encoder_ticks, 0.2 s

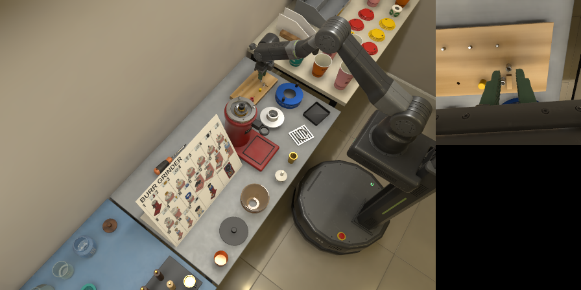R joints -2 72 54 0 53 2, 719 -39 75, 0 0 -100, 1 -100 0, 22. Torso joints 532. Base. Camera 235 1036 1450, 27 -39 -88, -79 -61 3
2022,2867,2666,2045,2656,2072,22,532,0,0,2048

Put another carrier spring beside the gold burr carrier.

2022,2886,2660,2045,2643,2071,22,532,0,0,2048
